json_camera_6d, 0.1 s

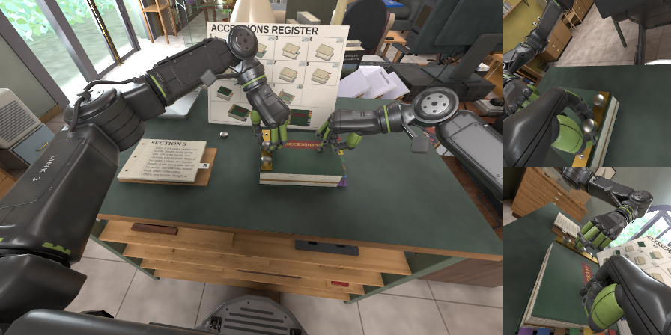R 186 -48 521, -34 53 78, -89 -46 -7, 0, tips 21 44 80, 17 50 125, 6 44 75, -10 40 66, -20 34 61. L 36 -64 517, 0 66 75, -70 -54 47, 21, tips 15 -31 124, 24 -65 125, 7 -69 125, -10 -40 66, -21 -39 59. Base. Head 7 49. Camera 429, 0 -66 -75
{"right": {"position": [0.186, -0.048, 0.521], "rotation": [-0.317, 0.715, -0.624, -0.887, -0.456, -0.072], "gripper": 0.000, "thumb": [0.021, 0.044, 0.080], "index": [0.017, 0.050, 0.125], "middle": [0.006, 0.044, 0.075], "ring": [-0.010, 0.040, 0.066], "little": [-0.020, 0.034, 0.061]}, "left": {"position": [0.036, -0.064, 0.517], "rotation": [-0.716, 0.527, -0.458, -0.698, -0.539, 0.471], "gripper": 0.021, "thumb": [0.015, -0.031, 0.124], "index": [0.024, -0.065, 0.125], "middle": [0.007, -0.069, 0.125], "ring": [-0.010, -0.040, 0.066], "little": [-0.021, -0.039, 0.059]}, "base": [0.000, 0.000, 0.000], "head": [0.120, 0.852]}

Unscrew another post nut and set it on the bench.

{"right": {"position": [0.186, -0.040, 0.530], "rotation": [-0.315, 0.712, -0.628, -0.893, -0.446, -0.058], "gripper": 0.000, "thumb": [0.021, 0.044, 0.080], "index": [0.017, 0.048, 0.125], "middle": [0.006, 0.043, 0.074], "ring": [-0.010, 0.040, 0.066], "little": [-0.020, 0.034, 0.061]}, "left": {"position": [0.037, -0.064, 0.519], "rotation": [-0.584, 0.611, -0.534, -0.812, -0.440, 0.384], "gripper": 0.016, "thumb": [0.015, -0.035, 0.122], "index": [0.023, -0.059, 0.124], "middle": [0.007, -0.067, 0.124], "ring": [-0.010, -0.040, 0.065], "little": [-0.021, -0.039, 0.059]}, "base": [0.000, 0.000, 0.000], "head": [0.120, 0.852]}
